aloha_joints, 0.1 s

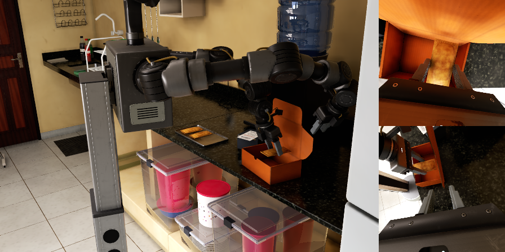R joints 101 24 -131 54 -38 59 -135, 674 -235 238, -7 58 -81, 99 12 0, 36. L joints 88 -19 -113 62 -69 -13 0, 575 -92 115, 37 4 -93, 12 -99 0, 56. Torso joints 928. Camera -165 -1418 749, 26 91 -33, 96 -29 -3
[1.541, -0.335, -1.972, 1.088, -1.207, -0.233, 0.004, 0.51, 1.771, 0.428, -2.280, 0.935, -0.659, 1.037, -2.351, 0.33, 0.928]

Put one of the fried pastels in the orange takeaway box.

[1.532, -0.334, -1.979, 1.076, -1.197, -0.235, -0.006, 0.49, 1.771, 0.427, -2.280, 0.935, -0.659, 1.037, -2.351, 0.33, 0.928]
